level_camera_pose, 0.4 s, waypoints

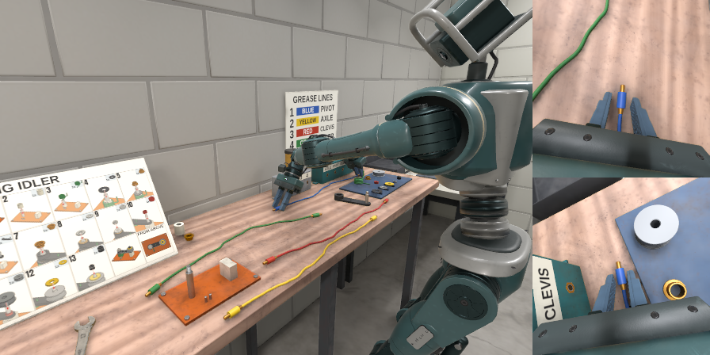R 475 435 1468, 41 84 36, 58 7 -81, 21. L 37 436 1054, -43 84 -34, -61 1 79, 32. Base. Camera 451, -1 29 96, 100 3 0
R619609617541584536558507419021 L509609514457584466439501579032 B500500500

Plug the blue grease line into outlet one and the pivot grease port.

R619609617541584536558507419000 L509609514457584466439501579000
